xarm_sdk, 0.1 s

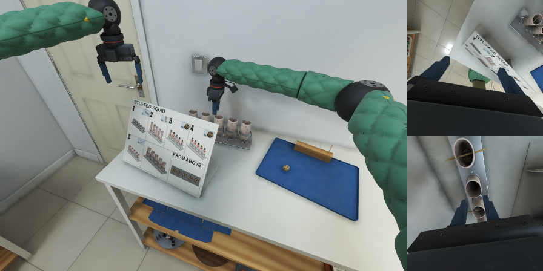R 926 -60 170, 0 0 -100, -94 34 0, 36. L 805 299 375, 0 0 -100, 0 -100 0, 110. Base. Camera 152 2 639, 77 0 -63, 0 -100 0
right.set_servo_cartesian([925.9, -60.1, 169.9, 179.8, 0.2, -109.7])
right.set_gripper_position(276)
left.set_servo_cartesian([805.3, 299.4, 374.6, -180.0, 0.1, 0.0])
left.set_gripper_position(850)
base.move(0.0, 0.0, 0.0)

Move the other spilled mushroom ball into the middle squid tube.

right.set_servo_cartesian([935.3, -34.6, 175.2, 179.9, 0.1, -109.7])
left.set_servo_cartesian([805.8, 300.4, 373.9, -179.9, 0.0, 0.0])
base.move(0.0, -0.1, 0.0)
